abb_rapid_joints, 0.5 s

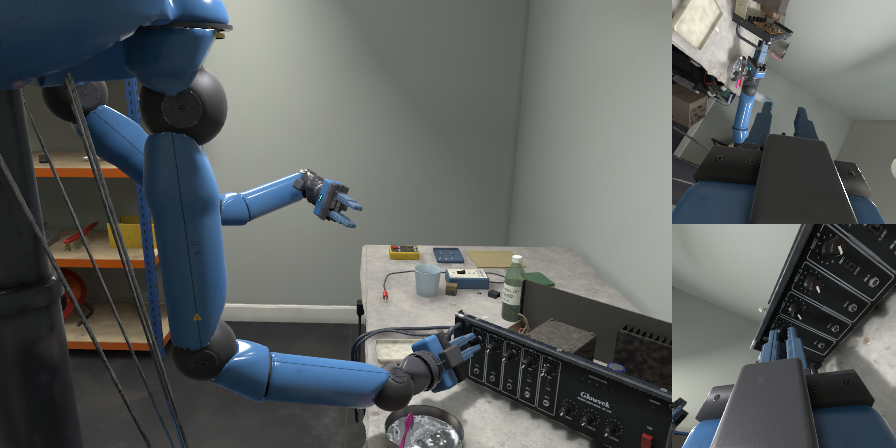R joints 31 -6 82 111 -33 -62, 561 -373 862, 100 -1 0, -1 -61 -80, 13. L joints 0 36 62 82 -101 24, 606 2 1038, -17 -97 -17, 27 -21 94, 34. Torso joints 673. Base. Camera -277 -909 1393, 65 71 -28, 74 -67 0
T_ROB_R: MoveAbsJ [31.1,-5.7,82.3,111.5,-33.1,-62.5], vmax, fine, tool0;
T_ROB_R: g_MoveTo 12.9;
T_ROB_L: MoveAbsJ [0.4,36.1,62.4,81.7,-101.3,24.1], vmax, fine, tool0;
T_ROB_L: g_MoveTo 34.2;
Set_torso [673.0];
Set_base [0.0,0.0,0.0];

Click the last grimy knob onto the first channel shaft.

T_ROB_R: MoveAbsJ [29.1,-2.8,79.1,113.2,-31.5,-64.1], vmax, fine, tool0;
T_ROB_R: g_MoveTo 0.0;
T_ROB_L: MoveAbsJ [0.4,36.9,60.5,81.5,-101.2,23.3], vmax, fine, tool0;
Set_base [-0.9,0.0,-0.1];
